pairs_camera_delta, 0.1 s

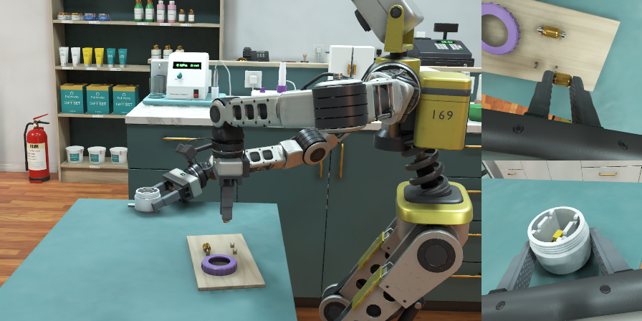R -228 102 1459, -78 42 -46, -58 -22 79, 64. L -31 106 1209, -3 97 25, -16 -25 96, 22. Base. Camera 493, 3 -97 -25

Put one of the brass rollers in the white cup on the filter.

R: position x=+0 y=+0 z=+0 rotation rx=-0.1 ry=+0.0 rz=+0.0 grip=-10 | L: position x=-33 y=-18 z=+37 rotation rx=+0.0 ry=+1.5 rz=+0.4 grip=-22 | base forward=+0 left=+0 turn_left=+0.0
